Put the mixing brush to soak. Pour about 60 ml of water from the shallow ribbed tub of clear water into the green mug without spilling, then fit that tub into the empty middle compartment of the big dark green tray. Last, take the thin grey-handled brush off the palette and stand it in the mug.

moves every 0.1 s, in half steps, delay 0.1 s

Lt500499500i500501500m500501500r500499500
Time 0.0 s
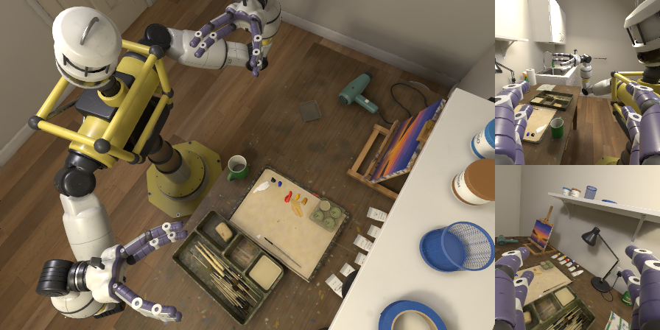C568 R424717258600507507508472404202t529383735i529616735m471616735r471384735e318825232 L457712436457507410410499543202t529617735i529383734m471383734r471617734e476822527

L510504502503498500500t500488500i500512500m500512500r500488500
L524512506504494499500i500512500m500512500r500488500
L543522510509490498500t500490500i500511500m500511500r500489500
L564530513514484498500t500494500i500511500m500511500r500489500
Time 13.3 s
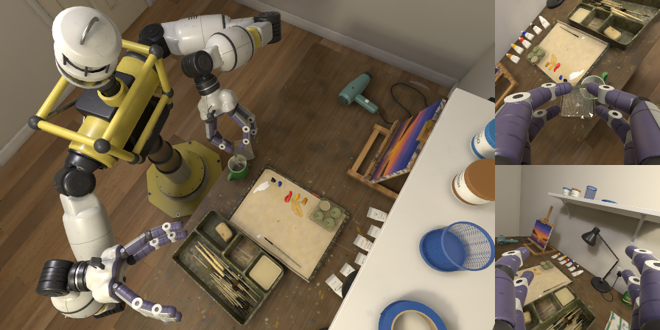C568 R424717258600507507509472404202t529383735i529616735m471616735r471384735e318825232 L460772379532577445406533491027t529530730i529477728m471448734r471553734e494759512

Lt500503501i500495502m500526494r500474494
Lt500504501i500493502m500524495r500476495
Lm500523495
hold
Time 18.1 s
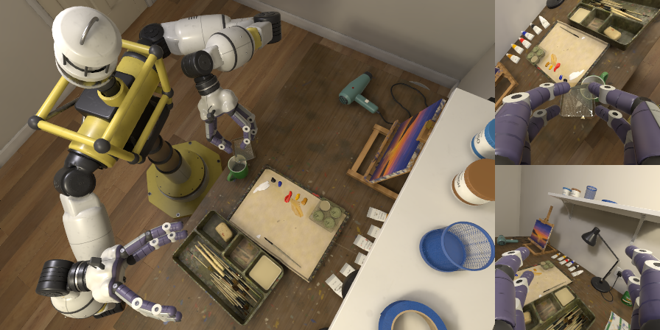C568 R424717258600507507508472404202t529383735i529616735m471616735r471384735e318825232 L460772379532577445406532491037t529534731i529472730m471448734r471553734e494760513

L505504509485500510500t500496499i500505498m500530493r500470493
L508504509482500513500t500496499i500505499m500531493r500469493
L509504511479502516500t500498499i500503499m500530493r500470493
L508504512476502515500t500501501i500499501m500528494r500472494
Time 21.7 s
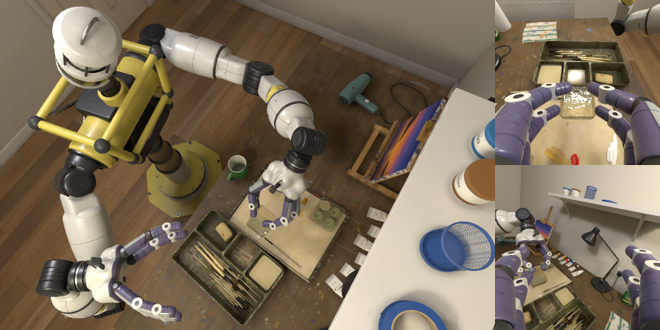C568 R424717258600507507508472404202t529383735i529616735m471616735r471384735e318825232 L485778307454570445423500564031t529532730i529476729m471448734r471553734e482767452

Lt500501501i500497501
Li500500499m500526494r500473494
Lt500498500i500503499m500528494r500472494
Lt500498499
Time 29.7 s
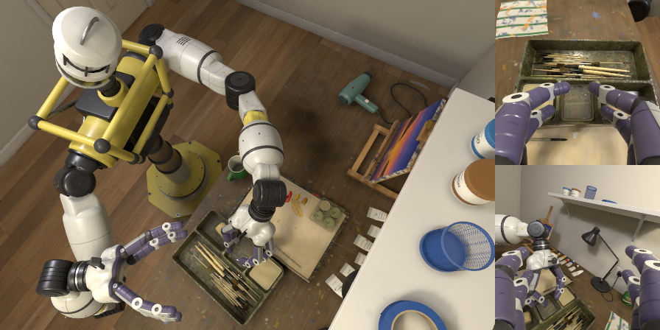C568 R424717258600507507508472404202t529383735i529616735m471616735r471384735e318825232 L462795277464583457423500564035t529533731i529472729m471435735r471565734e465750425

hold
hold
hold
hold
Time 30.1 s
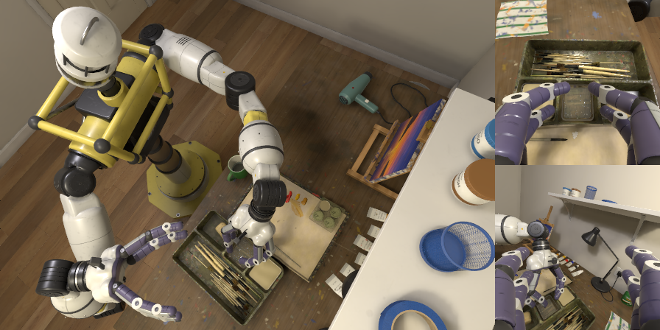C568 R424717258600507507508472404202t529383735i529616735m471616735r471384735e318825232 L462795277464583457423500564035t529533731i529472729m471435735r471565734e465750425

hold
hold
hold
hold
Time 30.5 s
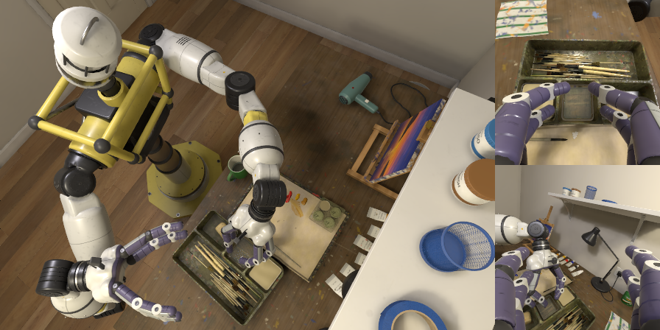C568 R424717258600507507508472404202t529383735i529616735m471616735r471384735e318825232 L462795277464583457423500564035t529533731i529472729m471435735r471565734e465750425

R500498500 L500498500
R500488500e479484494 L500488500e500488500
R498474501e465466491 L500474500e498474501
R496460501e464452492 L498460501e497462500
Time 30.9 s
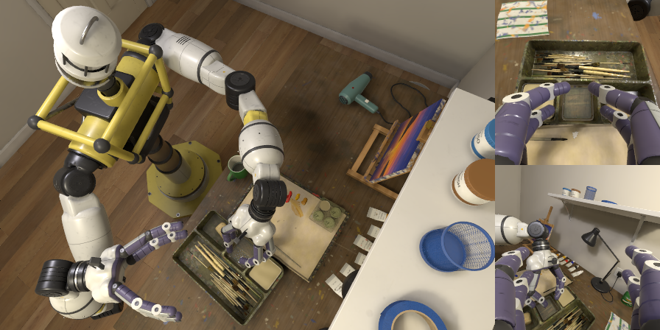C568 R425715258600507507508472404202t529383735i529616735m471616735r471384735e317823231 L462793277464583457423500564035t529533731i529472729m471435735r471565734e465750425

R497454500e465444491 L500452500e495454497
R502448499e470436487 L500446500e493450495
R502450499e475442490 L500450500e495454497
R500456500e482454497 L498458501e496458498
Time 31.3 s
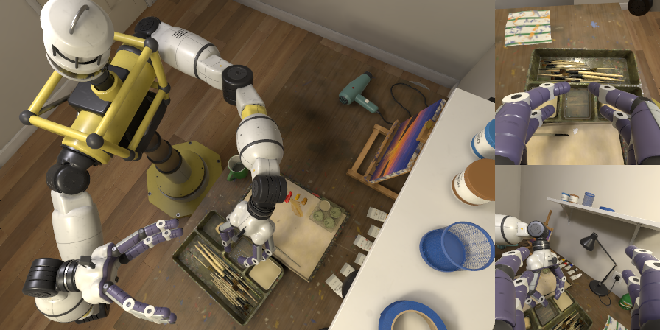C568 R424704258600507507508472404202t529383735i529616735m471616735r471384735e309811228 L462782277464583457423500564035t529533731i529472729m471435735r471565734e464740425

R499462498e486460502 L500462500e497460500
R499458498e486458502 L502458499e497458500
R498456501e486454499 L500456500e497456500
R500458500e485454498 L500458500e498458501
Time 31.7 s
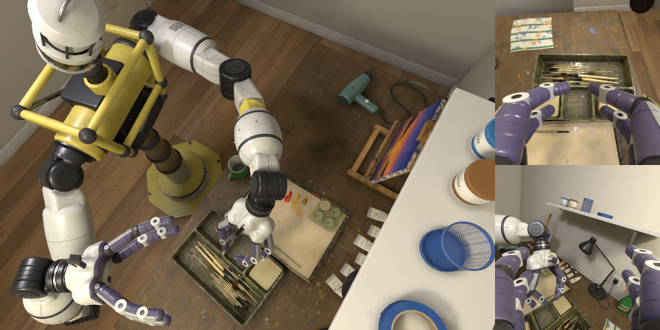C568 R424694258600507507509472404202t529383735i529616735m471616735r471384735e305797227 L462772277464583457423500564035t529533731i529472729m471435735r471565734e463728425

R502462499e486458499 L500462500e500462500
R500458500e486456499 L500460500e499460498
R500456500e486452499 L500456500e499456498
R498458501e483454499 L500456500e500458500
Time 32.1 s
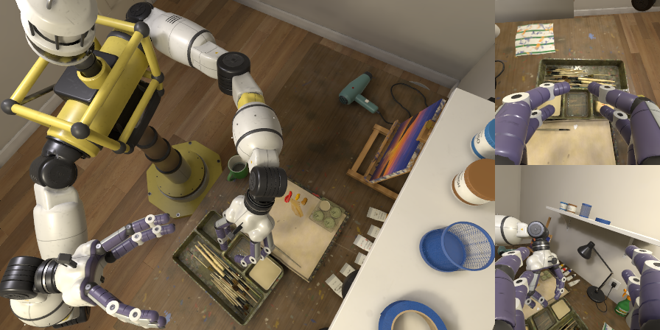C568 R424686258600507507509472404202t529383735i529616735m471616735r471384735e302790227 L462764277464583457423500564035t529533731i529472729m471435735r471565734e463722425

R500464500e483460502 L500464500e501462502
R502476499e483472505 L503476500e501470502
Re486486502
R500498500 L500498500
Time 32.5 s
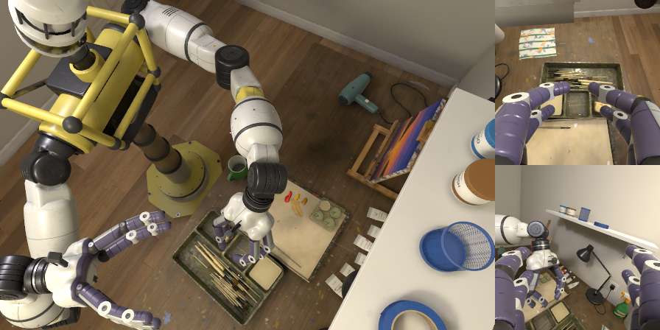C568 R424679258600507507509472405202t529383735i529616735m471616735r471384735e298780227 L462757277464583457423500564035t529533731i529472729m471435735r471565734e463713425

hold
hold
hold
hold
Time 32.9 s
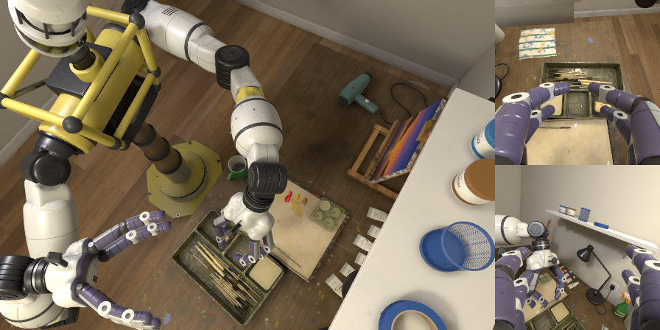C568 R424679258600507507509472404202t529383735i529616735m471616735r471384735e298780227 L462757277464583457423500564035t529533731i529472729m471435735r471565734e463714425

hold
hold
hold
hold
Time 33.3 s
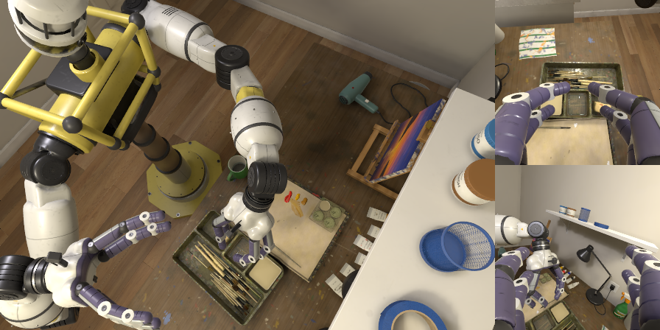C568 R424679258600507507509472404202t529383735i529616735m471616735r471384735e298780227 L462757277464583457423500564035t529533731i529472729m471435735r471565734e463714425

hold
hold
hold
hold
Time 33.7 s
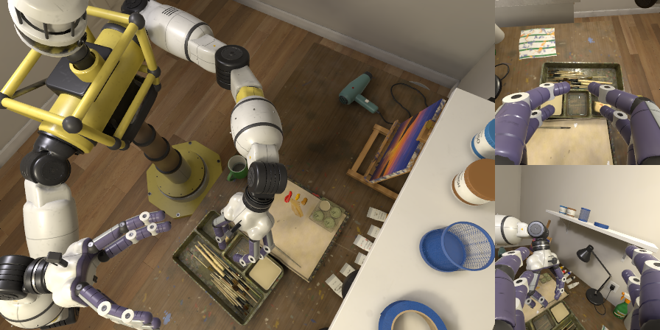C568 R424679258600507507509472404202t529383735i529616735m471616735r471384735e298780227 L462757277464583457423500564035t529533731i529472729m471435735r471565734e463714425

R508504503502504506500t500503500i500497500m500497500r500503500 L507498517499496498500t500519504i500475505m500513500r500487500
R519512507505508512500t500512500i500488500m500488500r500512500 L513496539499490498500t500531504i500463505m500501500r500499500
R534518518509512519500 L521492569497484500500t500538502i500457503m500486500r500513500e569528597
R538522520511516525500t500509500i500489500m500489500r500511500 L524490585494480502500t500526500i500471501m500480500r500519500
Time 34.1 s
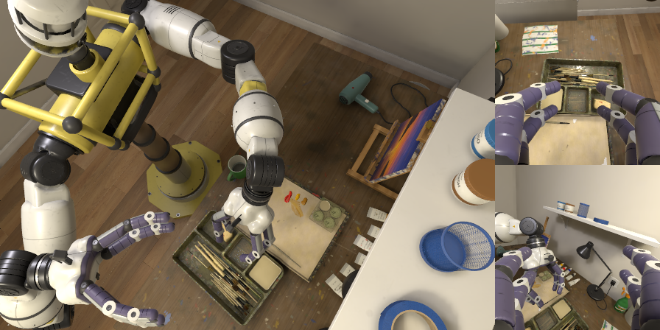C568 R427681259599513503506475403190t529392735i529608735m471608735r471392735e296776225 L463757283468583455420502560088t529558735i529444735m471440735r471560734e468714431

R532520515507514523500t500506500i500489500m500489500r500511500 L522492577494484502500i500484500e559540597
R523518511506512519500t500505500i500489500m500489500r500511500 L517496562497488503500e535546565
R520518504506508516500t500506500i500489500m500489500r500511500e490418480 L511498546500492503500m500499500e523548544
R520514504506506513500t500507500i500489500m500489500r500511500e501432486 L513498545500492503500e513544536
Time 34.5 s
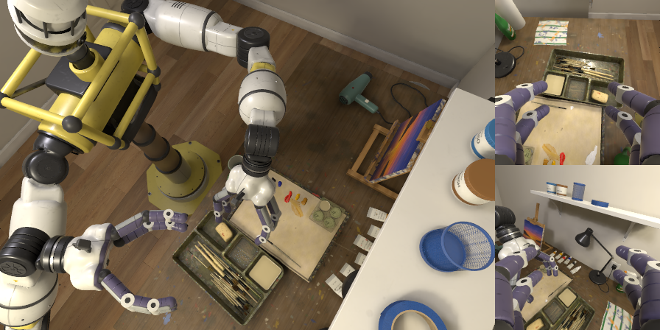C568 R434687262596528494499482402168t529401735i529594735m471594735r471406735e293753217 L468755297476582448412505548129t529577735i529423735m471422735r471577734e481722452

R521512508506506513500t500508500i500489500m500489500r500511500e529456491 L512494548500492503500e513542536
R524516509505508514500t500508500i500489500m500489500r500511500e561474494 L514496549500490503500e516544542
R530522511506510516500t500509500i500489500m500489500r500511500e599492498 L518496554498488501500e516532552
R535526512509512519500t500509500i500489500m500489500r500511500e624498505 L519496561498486501500
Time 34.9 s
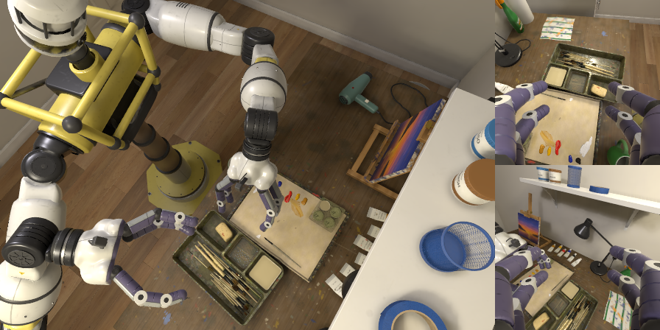C568 R439690263592538489494486401144t529411735i529580735m471580735r471420735e298743215 L471754307480581444409505541129t529578735i529422735m471422735r471577734e484732461

R539526517507512520500t500509500i500489500m500489500r500511500e626492510 L518492566498484501500
R540528515506514522500t500509500i500489500m500489500r500511500 L520494568498486501500
R555542521510518526500t500510500i500488500m500488500r500512500 L525492587496482501500
R579560529515524535500t500510500i500488500m500488500r500512500 L535488616494474500500
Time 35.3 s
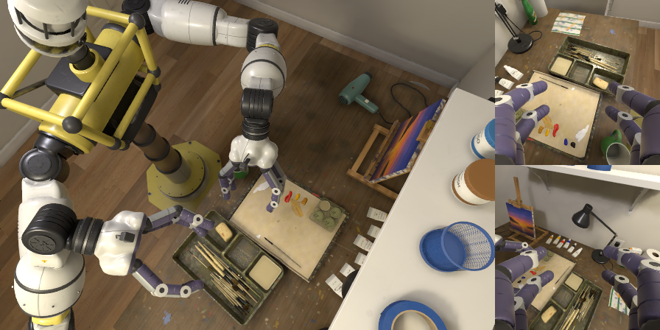C568 R446697265584551484487492401118t529423735i529567735m471567735r471433735e322742216 L476753322488579440404506528129t529578735i529422735m471422735r471577734e489735477

R597574540515524538500t500509500i500488500m500488500r500512500 L541488637493468501500
R599578541510524536500t500511500i500488500m500488500r500512500e626452541 L539488639494468502500
R595580536511522533500t500511500i500488492m500488492r500512492e583426528 L538488637494468502500
R594580535511520530500t500512499i500487484m500487484r500513484e559412522 L539486639496468501500
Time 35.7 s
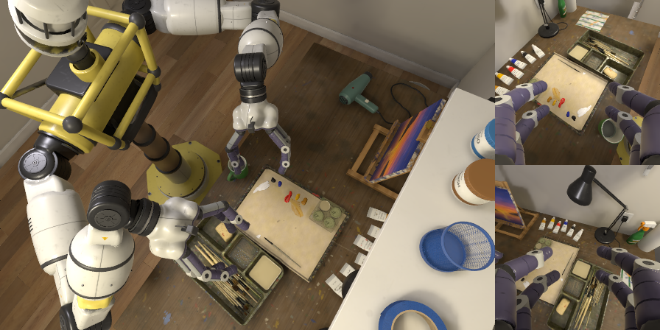C568 R466715273564573478471497404089t529437735i529552735m471552735r471448735e352735224 L485749350505575434400508502130t529578735i529422735m471422735r471577734e492738507

R595584536512518526500t500512500i500487478m500487478r500513478 L540488640496468501500
R596592530513518524500t500512493i500489484m500489484r500511484 L542486642496468501500
R592600520513514521500t500512486i500490492m500490492r500510492 L542488642496466501500
R586604510509512516500t500511481i500491498m500491498r500509498 L542488639496466501500
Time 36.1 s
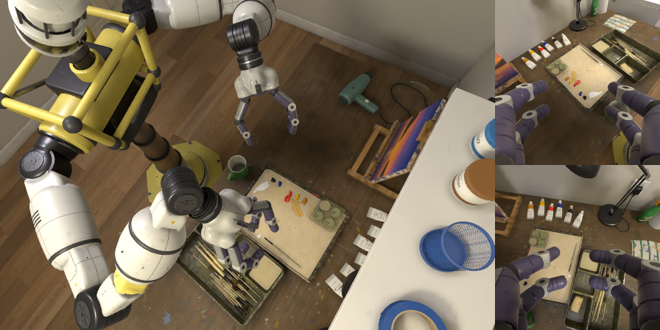C568 R487737280541588478457497410052t529455727i529533711m471533711r471467711e375726236 L495746384525570433404508473130t529578735i529422735m471422735r471577734e486740545

R578614498506510510500t500512483i500487499m500487499r500513499e515464508 L542486642497466500500
R569616490501506504500t500510490i500489500m500489500r500511500 L542488639497466500500
R557618471502504499500t500508496i500495500m500495500r500505500 L540484643496464501500
R552626468t500507499i500497500m500497500r500503500 L543486640496464501500
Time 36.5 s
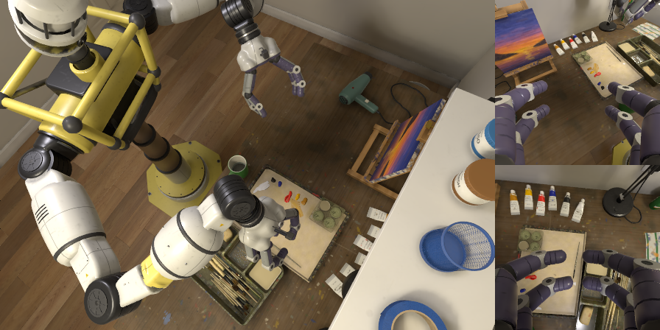C568 R502761278532592477451495413025t529469711i529520711m471520711r471480711e380725241 L505742416542566438415506448130t529578735i529422735m471422735r471577734e473738573

R549622459501498492500t500512500e485558492 L545488636497464500500
R545618460t500503498i500494497m500494497r500506497e483556493 L542486639497464500500
R540602467t500504500i500499500m500499500r500501500e490562501 L541486637497464500500
R534596472499498493500t500502499i500496498m500496498r500504498e493564504 L543488637496464498500
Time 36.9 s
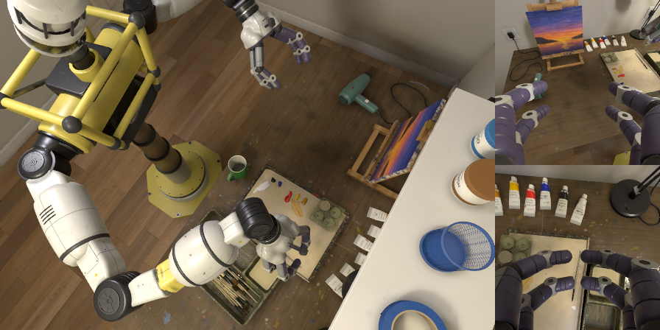C568 R511783270533592477451496413014t529477710i529517709m471517709r471483709e379734241 L513740442555564447429503430130t529578735i529422735m471422735r471577734e460735591

R528576478t500508497i500491496m500491496r500509496 L539490623497466500500
R520554483t500501500i500500501m500500501r500499500 L530488604497472500500
R517542485t500500502i500505503m500505503r500495503 L526490581499478498500
R514538488499500496500i500507503m500507503r500493503 L518496554500484500500
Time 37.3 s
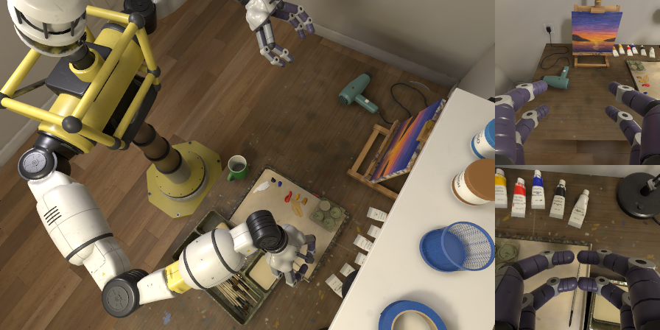C568 R517798266535591477452497412009t529481710i529515710m471515710r471484709e379744242 L522737469567561458447500415130t529578735i529422735m471422735r471577734e438727611

R511528491 L512498532500490500500
L503498513
R500502500 L500498503502498499500
hold
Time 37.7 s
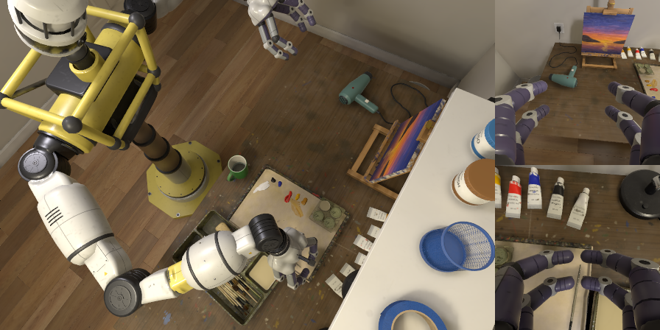C568 R518802264537590477451497413012t529481711i529519710m471519711r471481710e379746243 L523737473569561461451499413130t529578735i529422735m471422735r471577734e435726613

hold
hold
hold
R503504497
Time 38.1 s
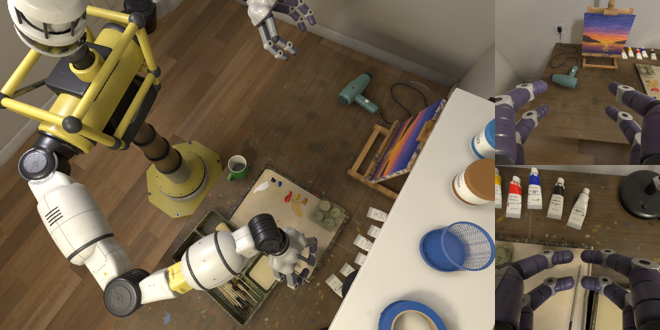C568 R518802264537590477452497413012t529481711i529519710m471519711r471481710e379747242 L523737473569561462451500413130t529578735i529422735m471422735r471577734e436726612

R506508495501500502500
R506508495503500503500
R507506496
R506506495500500503500
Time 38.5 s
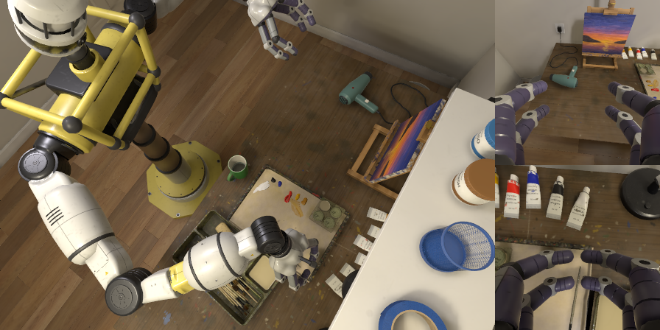C568 R520803263536591478452498413012t529481711i529519710m471519711r471481710e380747244 L523737473569561462451500413130t529578735i529422735m471422735r471577734e436726612

R506510495500500503500
R507510496501500502500
R505508496501500502500
R505506496501500502500
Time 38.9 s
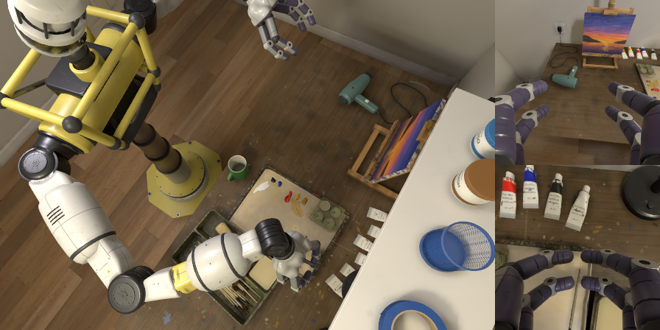C568 R521805262534592479452497412012t529481711i529519710m471519711r471481710e382747245 L523737473569561462451500413130t529578735i529422735m471422735r471577734e436726612

R505508496
R503512497
R502512499e503498500
R500512500
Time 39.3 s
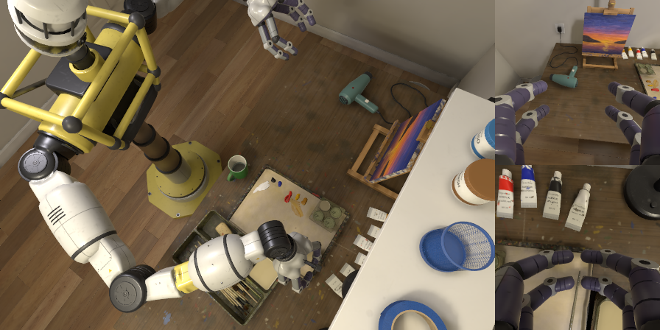C568 R521807262533592479452498412012t529481711i529519710m471519711r471481710e382748246 L523737473569561462451500413130t529578735i529422735m471422735r471577734e436726612

R500510500500500500500
R500510500
R500510500
R500512500
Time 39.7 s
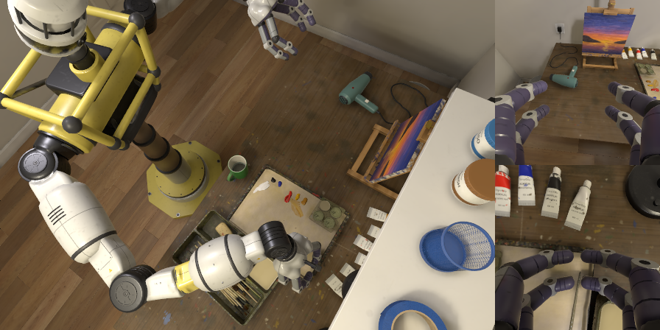C568 R522810262533592479452497413012t529481711i529519710m471519711r471481710e382748246 L523737473569561462451500413130t529578735i529422735m471422735r471577734e436726612

R500510500
R500510500
R500508500
R500510500
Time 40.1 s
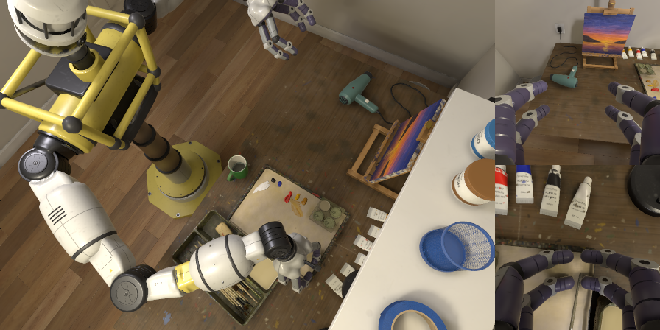C568 R521812262533592479452497413012t529481711i529519710m471519711r471481710e382749246 L523737473569561462451500413130t529578735i529422735m471422735r471577734e436726612

R500510500
R500510500
R500500500
hold
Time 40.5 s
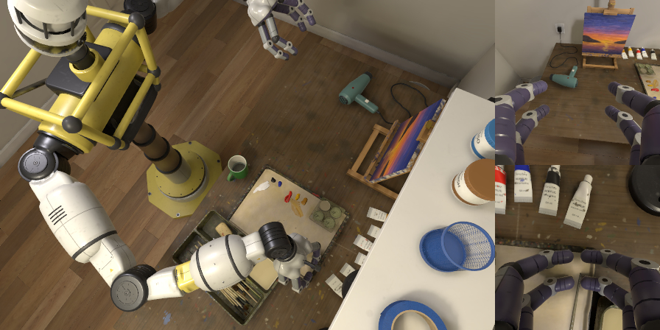C568 R522813262533592479452497412012t529481711i529519710m471518710r471481710e382750246 L523737473569561462451500413130t529578735i529422735m471422735r471577734e436726612

hold
hold
hold
hold
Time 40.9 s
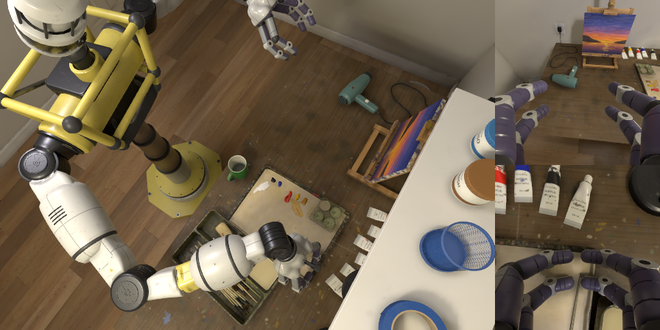C568 R522813262533592479452497412012t529481711i529519710m471519710r471481710e382750246 L523737473569561462451500413130t529578735i529422735m471422735r471577734e436726612

Rt500506499i500495500m500496500r500505500
Rt500506500
Rt500505500i500495500m500495500r500505500
Rt500504500i500495500m500495500r500505500
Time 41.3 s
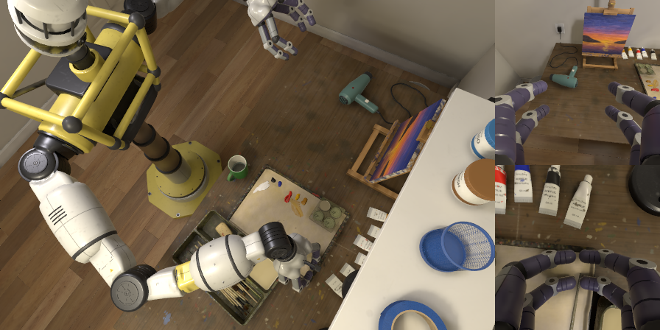C568 R522813262533592479452497413003t529486710i529515710m471515710r471485710e382750246 L523737473569561462451500413130t529578735i529422735m471422735r471577734e436726612

Rt500504500i500495500m500495500r500505500
Rt500504500m500495500r500504500
R500502500t500501499i500497499m500497499r500503499
Ri500497498r500503498
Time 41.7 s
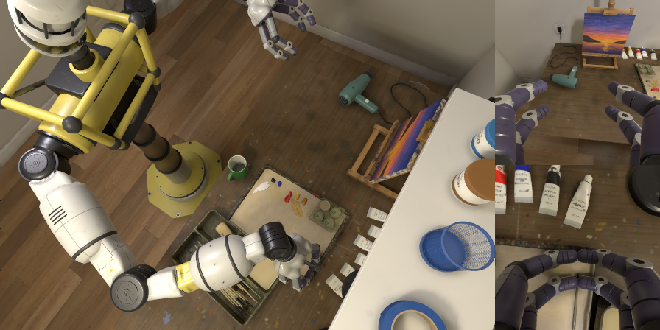C568 R522813262533592479452497412000t529489711i529512711m471511711r471489711e382750246 L523737473569561462451500413130t529578735i529422735m471422735r471577734e436726612

Rt500502498i500495498m500497498r500504498
Ri500496498
hold
hold
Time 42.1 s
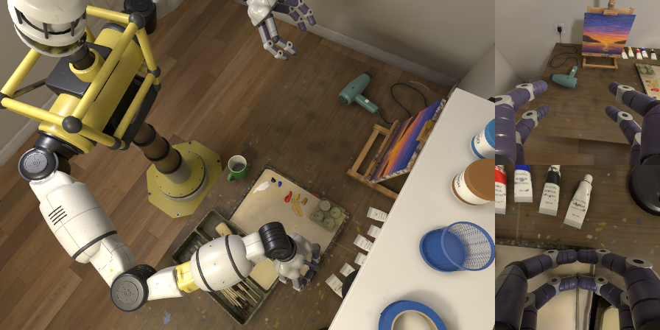C568 R522813262533592479452498413000t529489711i529511711m471511711r471489711e382750246 L523737473569561462451500413130t529578735i529422735m471422735r471577734e436726612

R500492500t500502499
R499480498i500497498
R497460500
R497442503500502500500t500501499i500498498
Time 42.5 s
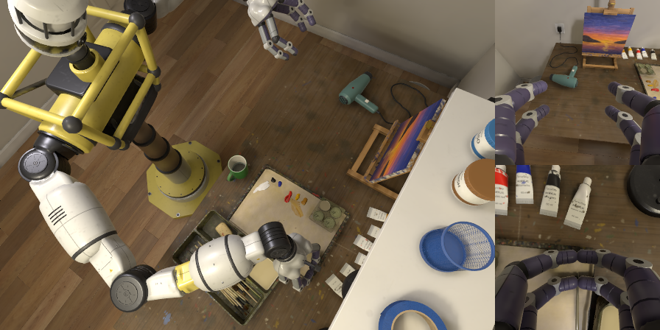C568 R521810262533592479452497413000t529489711i529511711m471511711r471489711e382749246 L523737473569561462451500413130t529578735i529422735m471422735r471577734e436726612

R492426507499506498500
R487416509497510497500e506460495
R478410514496510495500e499458490
R472402522493508492500e490462485
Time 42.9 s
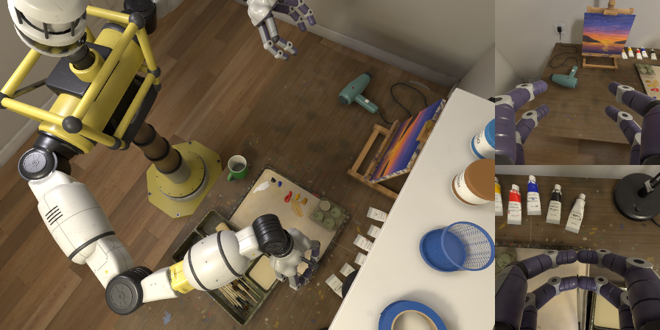C568 R519794263535591476447498415000t529489710i529511710m471511711r471489711e382744244 L523737473569561461451500413130t529578735i529422735m471422735r471577734e436726612

R464402532489504488500r500502499e483466480
R458402540488500484500i500498499
R454412554488496484500m500498499
R456420568491492484500r500501499
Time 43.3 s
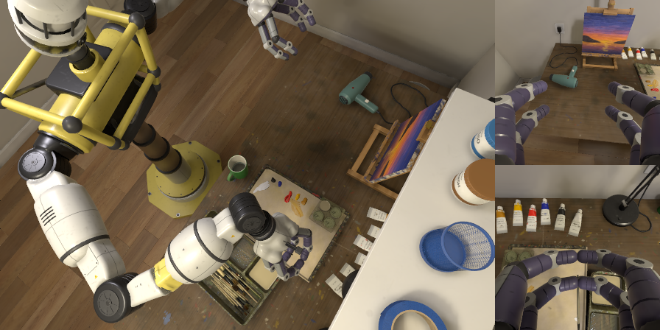C568 R511773270545584469446498416000t529489710i529511710m471511710r471490711e377737239 L523737473569561461451500413130t529578735i529422735m471422735r471577734e436726613

R458438582492488485500t500501499m500499499e488486489
R459450592494484484500e491490492
R459464599495482486500e493498495
R463472604497480487500r500500499
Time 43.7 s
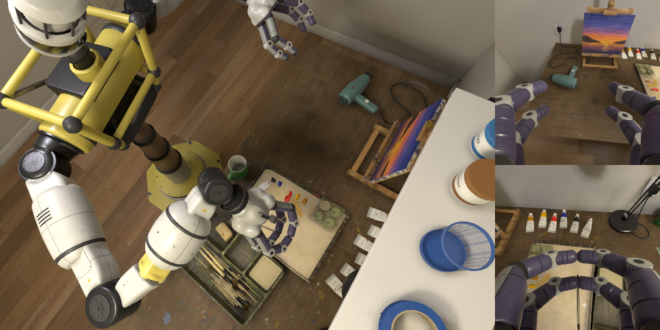C568 R502759288559574469454500411000t529488710i529511710m471511710r471490710e373735236 L523737473569561461451500413130t529578735i529422735m471422735r471577734e436726613

R465476608498478489500m500500499
R463480610499478487500e507504505
R465482608498478486500r500500499e508502503
R465482605498478486500e512504508
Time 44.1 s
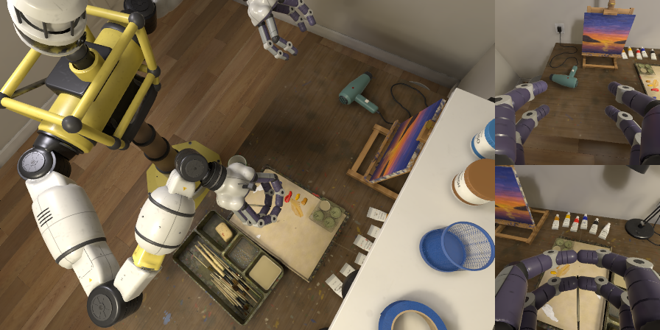C568 R495753311571566477468502405000t529488710i529511710m471511710r471489710e374736237 L523737473569561461451500413130t529578735i529422735m471422735r471577734e436726613

R465484608498476489500e518506514
R465480605498476489500e521506518
R463482607498478486500e524508519
R462484608498478486500e528506523
